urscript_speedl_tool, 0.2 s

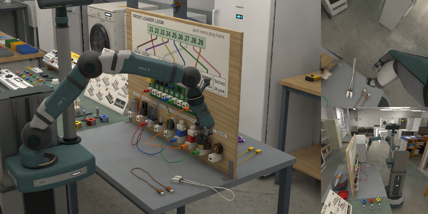R 155 705 1726, -11 84 52, 54 49 -69, 18, tips 15 24 124, 15 70 126, 6 44 74. Base. Camera 995, 0 33 94, 100 1 0

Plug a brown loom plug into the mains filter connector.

speedl(in_tool([-0.069, -0.023, 0.092, 0.23, 0.16, 1.12]), a=5)
rq_move(207)
set_thumb([0.000, 0.000, 0.000])
set_index([0.000, 0.000, 0.000])
set_middle([0.000, 0.000, 0.000])
set_base([0.000, 0.000, 0.00])
